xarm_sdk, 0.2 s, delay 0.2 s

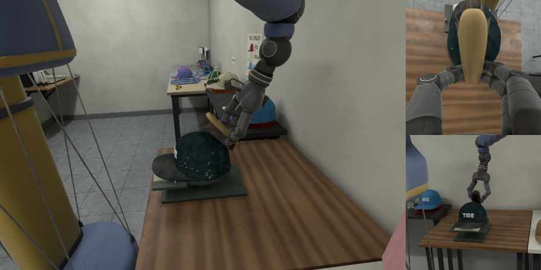R 754 -110 186, -41 7 -91, -11 99 13, 31, tips 0 -28 177, 15 24 176, -15 26 177. Base. Camera 722 -715 469, -7 90 -42, 100 7 -3
arm.set_servo_cartesian([753.8, -110.5, 185.9, 171.9, -23.6, -170.3])
arm.set_gripper_position(173)
arm.move_thumb(0.0, -28.4, 176.8)
arm.move_index(15.2, 24.4, 175.9)
arm.move_middle(-15.2, 25.7, 177.3)
base.move(0.0, 0.0, 0.0)

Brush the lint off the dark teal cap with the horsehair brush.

arm.set_servo_cartesian([762.8, -92.9, 170.5, 176.4, -32.8, -167.8])
arm.set_gripper_position(90)
arm.move_thumb(0.0, 0.5, 165.7)
arm.move_index(15.2, 1.3, 167.2)
arm.move_middle(-15.2, 5.5, 170.2)
